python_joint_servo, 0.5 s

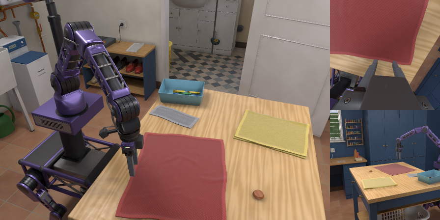R joints 24 36 -10 82 8 62 -51, 510 -290 964, 2 1 -100, 25 -97 0, 44. Torso joints 87. Camera 837 -842 1626, -29 78 -56, 94 35 0
arm.servo_j([0.426, 0.634, -0.175, 1.427, 0.136, 1.082, -0.885])
arm.gripper.move(0.044)
torso.move(0.087)

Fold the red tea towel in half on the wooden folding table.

arm.servo_j([0.585, 0.825, -0.171, 1.101, 0.141, 1.226, -1.020])
arm.gripper.move(0.047)
